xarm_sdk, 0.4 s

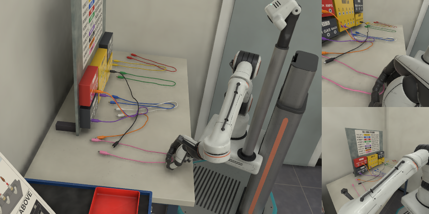R 207 524 10, 46 18 -87, 37 -93 0, 0, tips 25 57 155, 26 74 158, 9 64 90, -14 60 80, -31 59 73. Base. Camera -102 1474 918, 30 -78 -55, -90 -42 11
arm.set_servo_cartesian([206.8, 523.8, 10.0, 179.7, -29.9, 21.8])
arm.set_gripper_position(0)
arm.move_thumb(24.6, 57.2, 155.1)
arm.move_index(26.4, 74.1, 157.6)
arm.move_middle(9.4, 63.8, 89.8)
arm.move_ring(-14.3, 59.7, 80.4)
arm.move_little(-30.8, 58.8, 73.1)
base.move(0.0, 0.0, 0.0)

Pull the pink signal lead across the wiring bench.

arm.set_servo_cartesian([155.8, 522.4, 7.1, 179.6, -29.9, 21.9])
arm.set_gripper_position(3)
arm.move_thumb(24.6, 62.7, 152.0)
arm.move_index(27.5, 67.6, 153.9)
arm.move_middle(9.4, 63.4, 90.1)
arm.move_ring(-14.8, 60.5, 79.9)
arm.move_little(-30.5, 59.3, 72.6)
